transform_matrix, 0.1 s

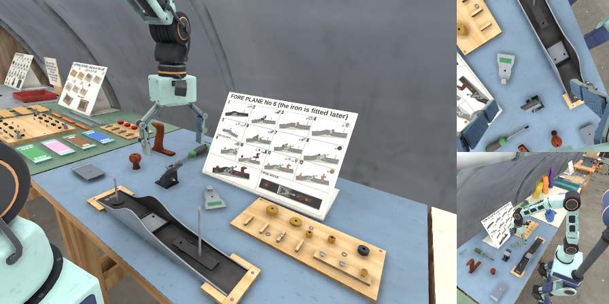R 437 37 167, -1 0 -100, -91 41 1, 138. Base. Camera -29 -344 423, 82 40 -41, 45 -89 4
matrix: -0.408 -0.913 -0.012 0.437 -0.913 0.408 -0.002 0.037 0.007 0.011 -1.000 0.167; gripper: 0.138
base: 0.000 0.000 0.000

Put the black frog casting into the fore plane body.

matrix: -0.279 -0.960 -0.005 0.466 -0.960 0.279 0.002 0.076 0.000 0.005 -1.000 0.152
